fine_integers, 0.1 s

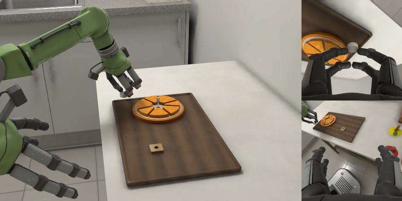R 332 -45 174, 53 57 -63, 65 -75 -13, 126, tips 18 -74 147, 18 74 147, -18 74 147, -18 -74 147. L 402 462 60, 31 25 -92, -63 77 0, 18, tips 19 19 131, 18 -16 131, -18 -9 128, -18 9 128. Camera 522 -519 518, -5 89 -45, 100 4 -2
33159,-4538,17368,-23852,-8090,-10537,12610,1842,-7383,14668,1842,7366,14673,-1842,7365,14673,-1842,-7364,14674,40229,46197,6043,-9228,25901,1927,1829,1877,1856,13131,1842,-1573,13124,-1842,-873,12842,-1842,855,12835

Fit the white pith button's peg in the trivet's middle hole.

33160,-4543,17367,-23857,-8085,-10520,12610,1842,-7381,14668,1842,7362,14674,-1842,7362,14675,-1842,-7362,14674,44020,45007,7391,-8400,26196,1741,364,1876,1605,12983,1842,-1123,12924,-1842,-1173,12942,-1842,1165,12966
